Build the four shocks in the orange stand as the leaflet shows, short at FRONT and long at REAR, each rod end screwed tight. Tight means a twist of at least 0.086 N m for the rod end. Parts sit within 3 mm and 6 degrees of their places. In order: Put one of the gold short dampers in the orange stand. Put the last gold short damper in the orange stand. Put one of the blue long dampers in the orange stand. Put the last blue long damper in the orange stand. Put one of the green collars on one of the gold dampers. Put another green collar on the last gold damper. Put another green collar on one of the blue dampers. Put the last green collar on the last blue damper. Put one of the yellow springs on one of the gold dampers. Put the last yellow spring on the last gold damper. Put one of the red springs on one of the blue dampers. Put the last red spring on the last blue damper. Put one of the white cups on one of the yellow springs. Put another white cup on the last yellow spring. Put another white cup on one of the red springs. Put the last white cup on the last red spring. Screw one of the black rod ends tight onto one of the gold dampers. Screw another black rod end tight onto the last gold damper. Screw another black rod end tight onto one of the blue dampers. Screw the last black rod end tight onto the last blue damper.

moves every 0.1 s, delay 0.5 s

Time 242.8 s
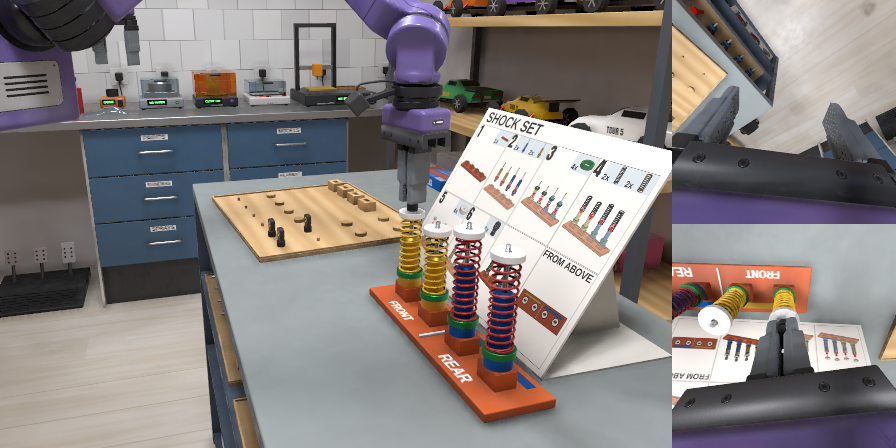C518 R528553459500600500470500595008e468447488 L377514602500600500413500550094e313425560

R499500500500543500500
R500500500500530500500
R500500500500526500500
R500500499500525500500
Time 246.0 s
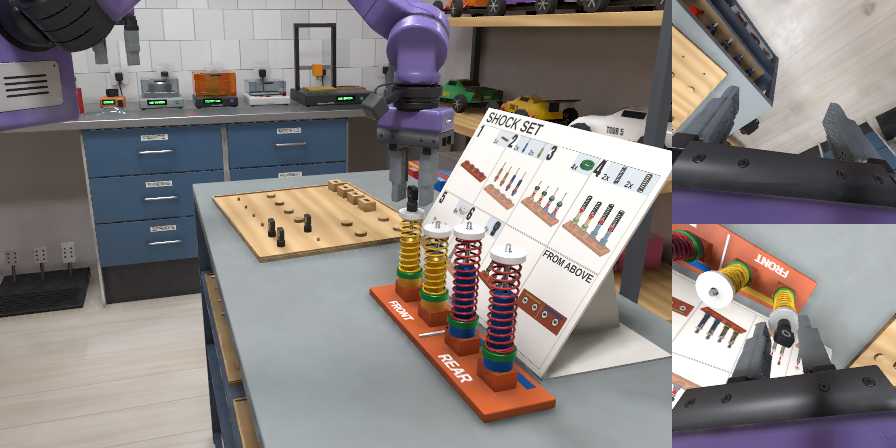C518 R528553459500600500406500535032e469443481 L377514602500600500413500550094e313425560

hold
hold
hold
hold
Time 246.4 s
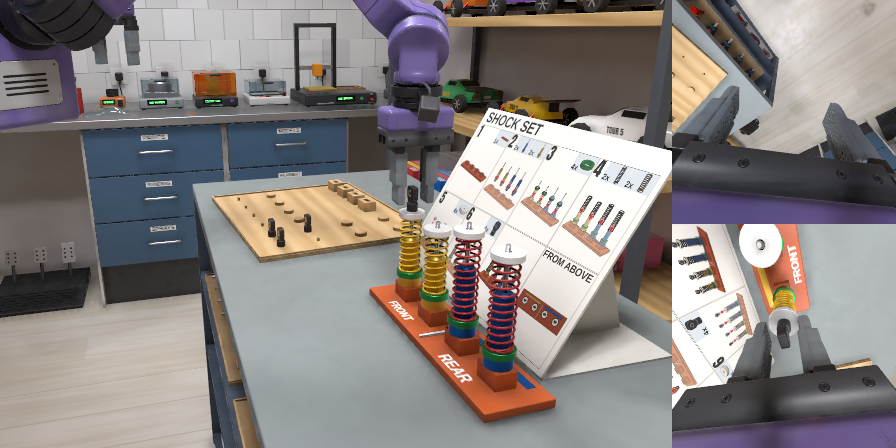C518 R528553458500600500405500470015e469441474 L377514602500600500413500550094e313424560

R500500500500525500500e499504513
R500500500500550500500
R500500500500569500500
R500500500499574500500
R500500500500575500500e499512526
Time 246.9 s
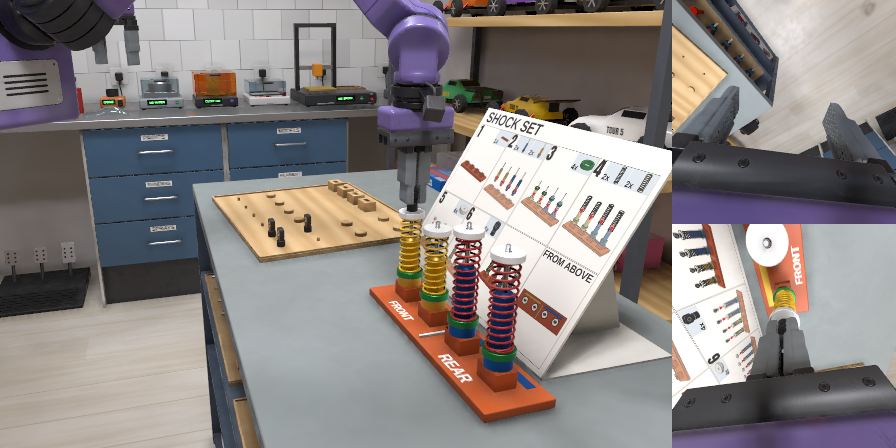C518 R528553458500600500405500469008e469441474 L377514602500600500413500550094e313424560

R500500500500575500500
R500500500500575500500
R500500500500575501500
R500500500500575500500e499512517
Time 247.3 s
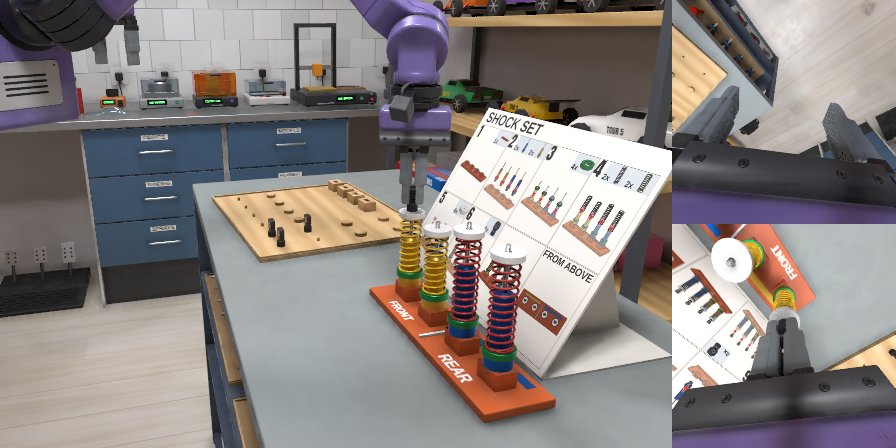C518 R528553459500600500407500536008e469443481 L377514602500600500413500550094e313424560

R500500499500574500500
R499500500500570500500
R500500500500565500500e500510512
R500500500500553500500
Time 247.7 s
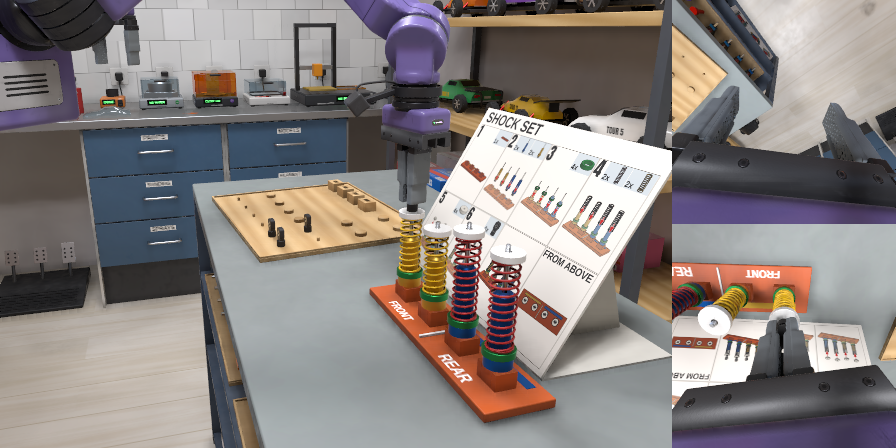C518 R528554459500600500470500595008e468447488 L377514602500600500413500550094e313424560

R500500500500541500500
R500500500500527500500
R500500500500518500500
R500500500500512500500
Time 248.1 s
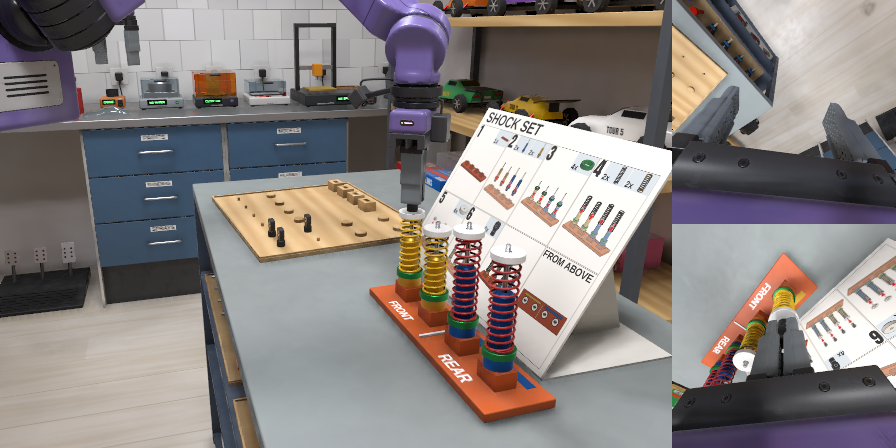C518 R528554459500600500552500586008e468451493 L377514602500600500413500550094e313425560

R500500500500510500500
R500500500500510500500
R500500500500510500500
R500500500500510500500
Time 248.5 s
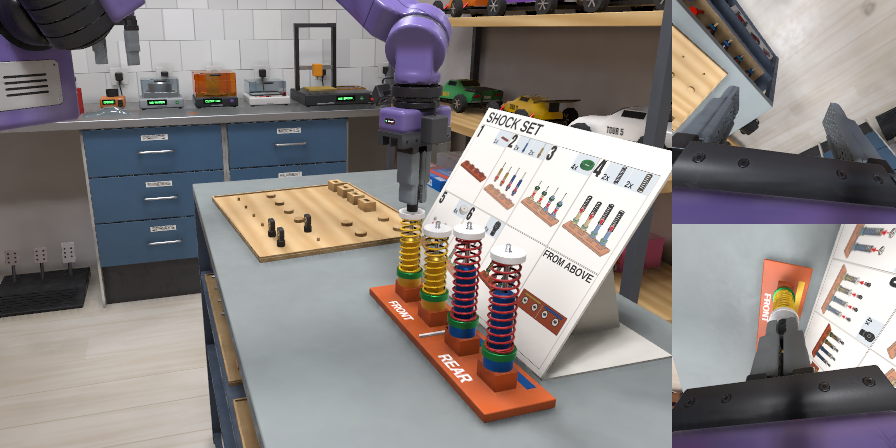C518 R528554459500600500581500559008e468452494 L377514602500600500413500550094e313424560

R500500500500510500500
R500500500500510500500e500503503
R500500500500510500500
R500500500500509500500
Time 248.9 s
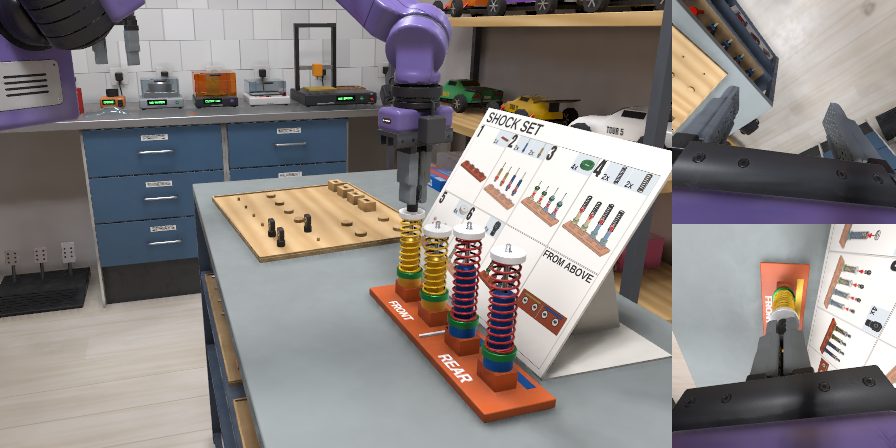C518 R528554459500600500587500549008e468452495 L377514602500600500413500550094e313424560

R500500500500509500500
hold
R499500499500504500500
hold
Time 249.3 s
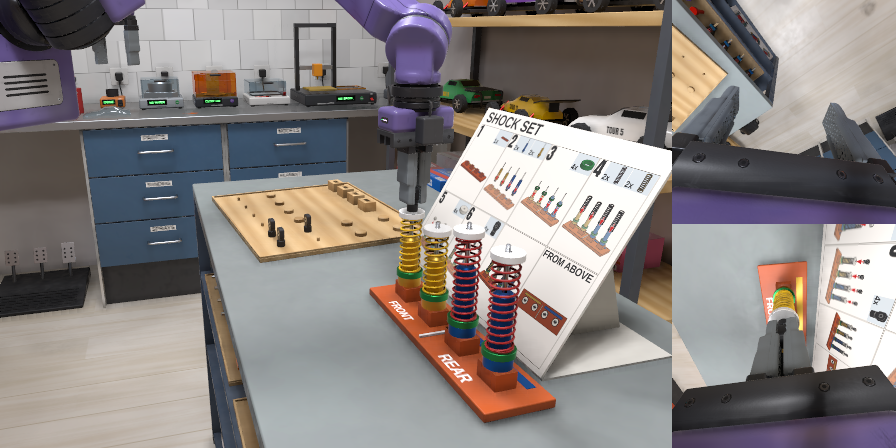C518 R528554459500600500592500539008e468453495 L377514602500600500413500550094e313424560

hold
R500500500
R500500500500500500522
hold
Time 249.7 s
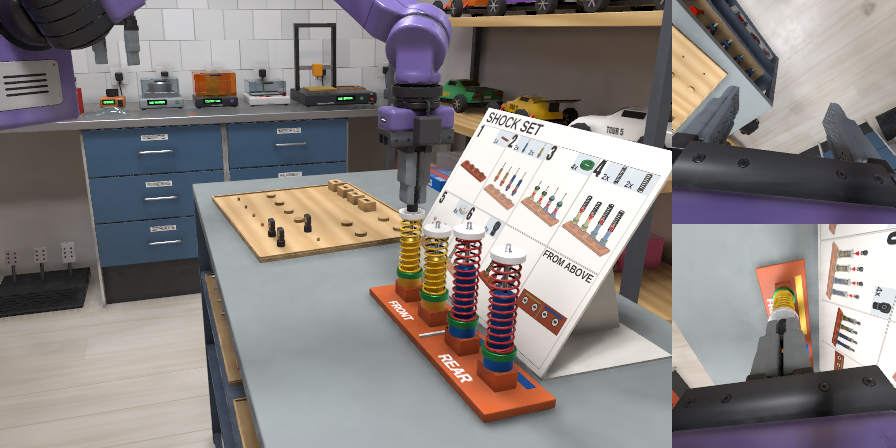C518 R528554459500600500595500532008e468453496 L377514602500600500413500550094e313424560

hold
hold
hold
hold
R500489500
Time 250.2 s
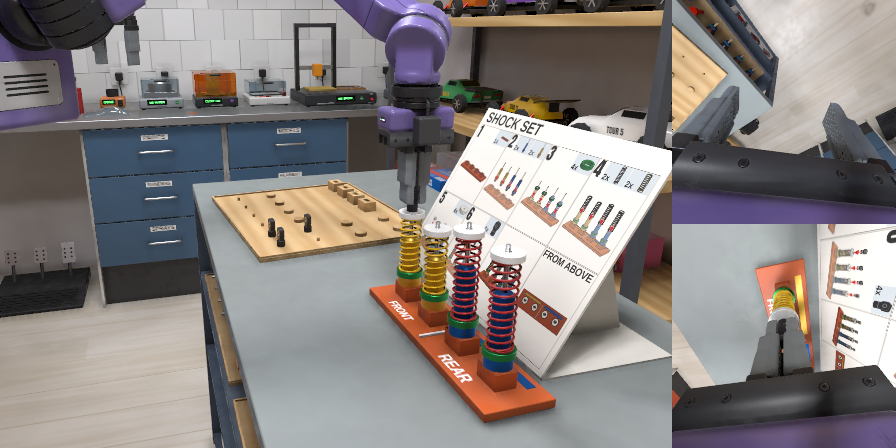C518 R528554459500600500595500531026e468453496 L377514602500600500413500550094e313424560

R499477500
R498459503500497500500e485482504
R496451507500492500500
R491463516500482500500
R486485525500471500500
R483504532500463501500e482493514
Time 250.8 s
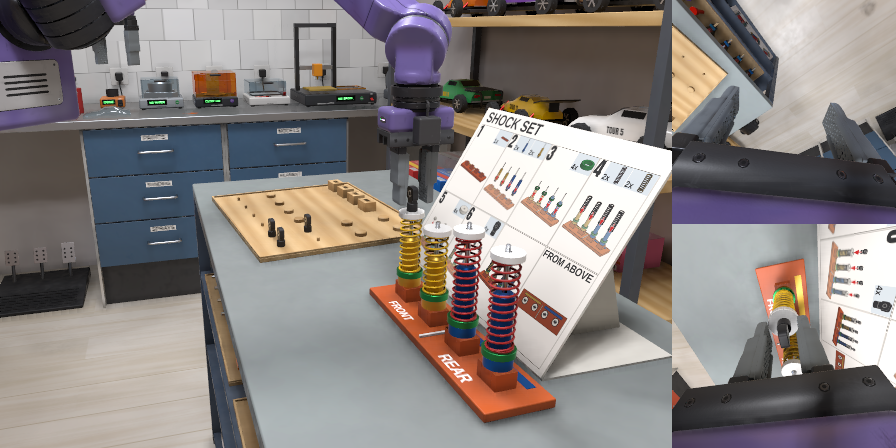C518 R528552458500600500595500531030e467451496 L377514602500600500413500550094e313424560

R482513535500460501500e483497515
R482515536500459501500e484498515
R482516536500459500500e484497513
R482515536500459500500e485497512
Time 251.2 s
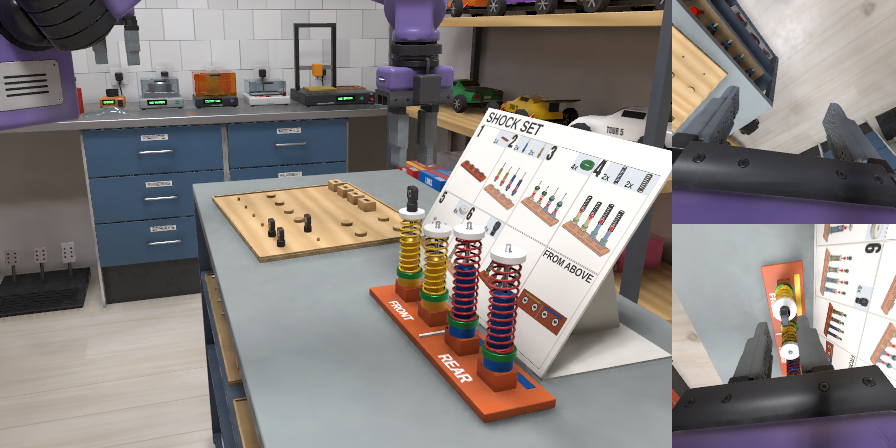C518 R526538462501600500590499543030e459444498 L377514602500600500413500550094e313424560

R481515535500459500500e485498511
R481515535500459500500
R481515535500459500500
R482515536500459500500
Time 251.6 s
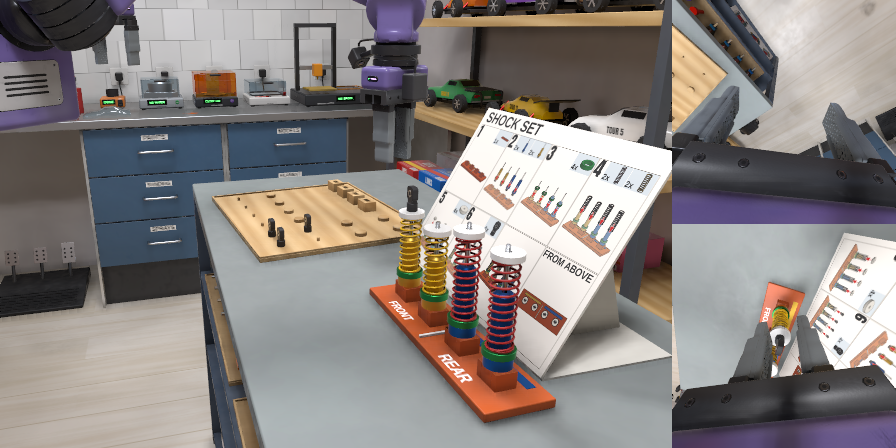C518 R520542474500600500560500580030e454443503 L377514602500600500413500550094e313424560

R482515536500458500500e488500508
R482515536500458500500e489501509
R481515535500459500500e489502509
R481515535500459500500e491502507
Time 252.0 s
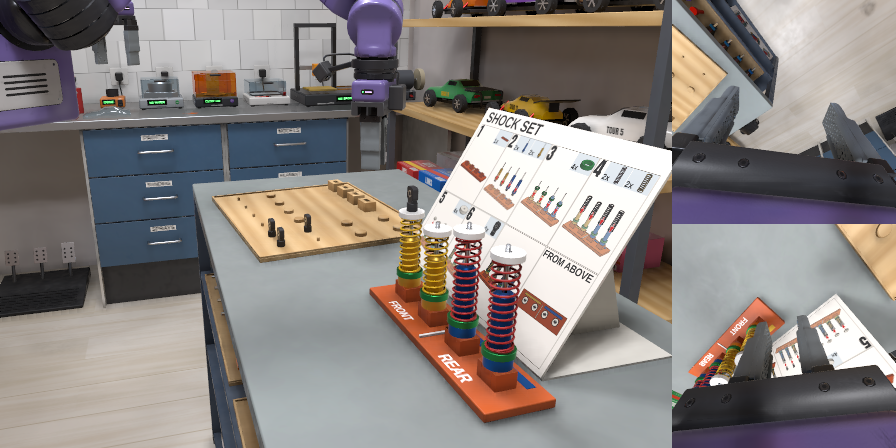C518 R514548486500600499515500599030e448442507 L377514602500600500413500550094e313424560

R481515535500459500500e492502506
R482515536501459500500e493503506
R482515536500459500500
R481515536500459501500
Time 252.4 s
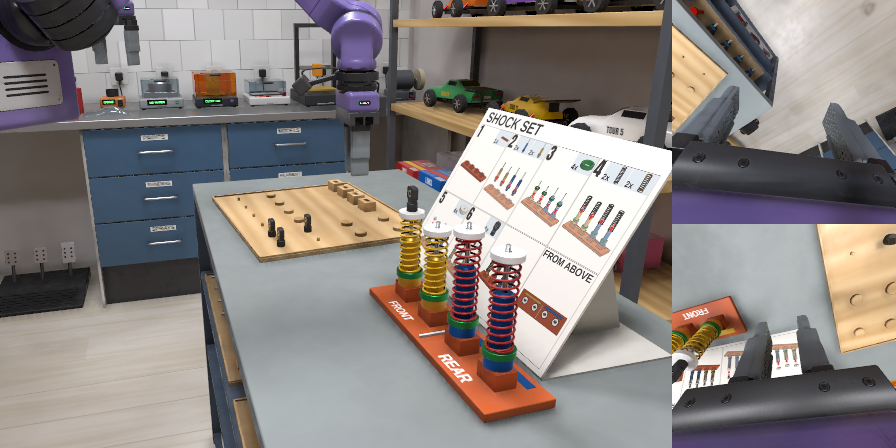C518 R507553499501600499465501594030e444443510 L377514602500600500413500550094e313424560

R481515536500459500500
R482515536501459500500
R482516535501459500500e496508508
R482515535500459500500
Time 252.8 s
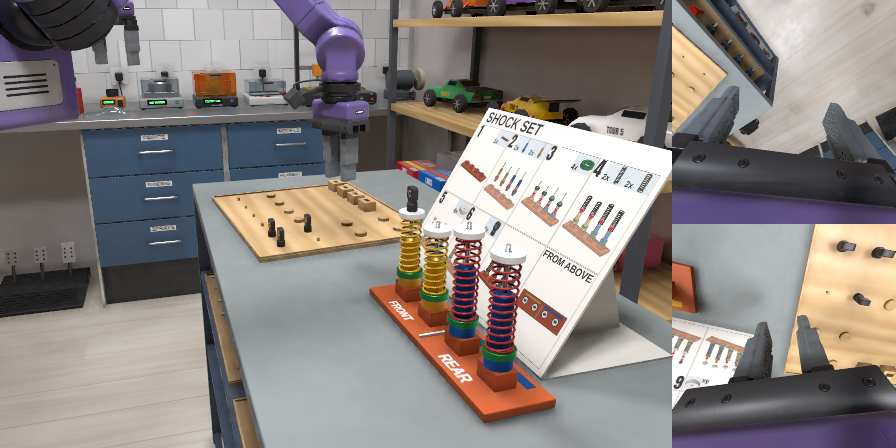C518 R501558511501600500425501566030e441444512 L377514602500600500413500550094e313424560

R482516535500460500500
R483519532500463500500
R485524527500469500500
R490527518501479500500
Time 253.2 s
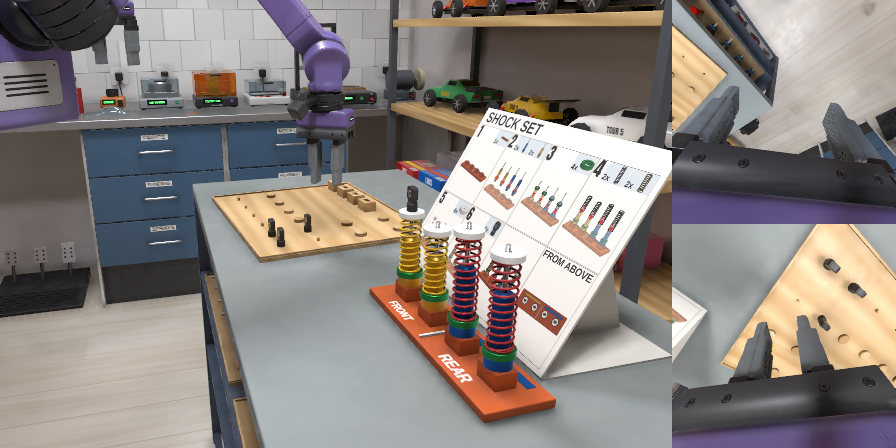C518 R495564523501600500403501522030e440445514 L377514602500600500413500550094e313424560

R495528510501489500500
R499520503
R500510501500499500500
hold
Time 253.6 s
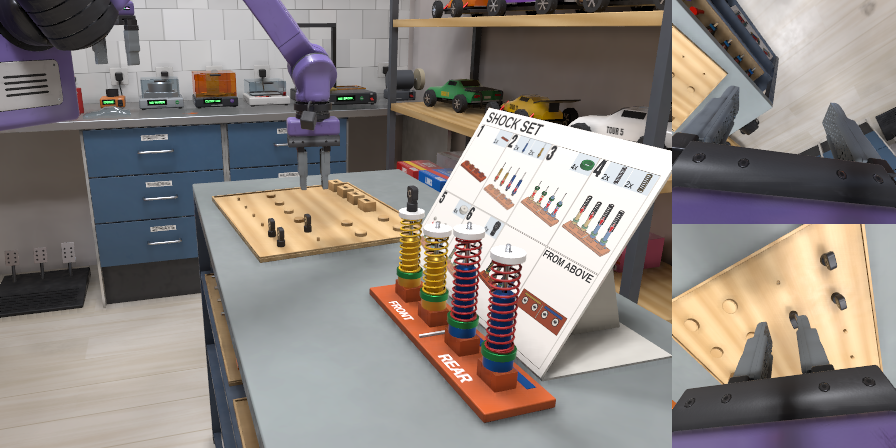C518 R488570535500600500403500476030e439450518 L377514602500600500413500550094e313424560

hold
hold
R499506500
R499512500
